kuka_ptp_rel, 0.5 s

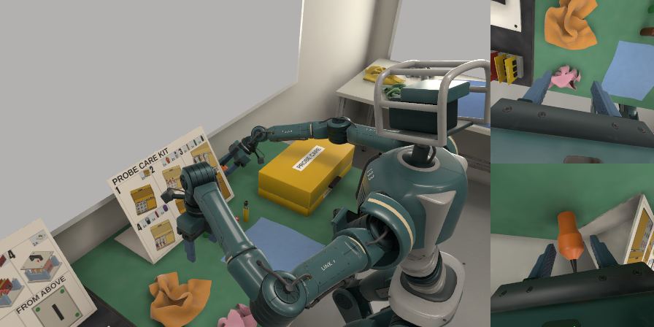R joints 81 13 -97 37 -57 38 -45, 725 -57 857, 46 57 -68, -78 63 -1, 60. L joints 128 80 -106 102 -79 109 -157, 380 441 1048, 1 1 -100, 0 -100 -1, 69. Torso joints 334. Base. Camera -109 932 1753, 49 -67 -56, -81 -59 0

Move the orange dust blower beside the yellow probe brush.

R: PTP_REL {A1 -0.03, A2 -0.03, A3 0.05, A4 -0.11, A5 0.03, A6 0.07, A7 -0.08}
R: GRIP(52.7)
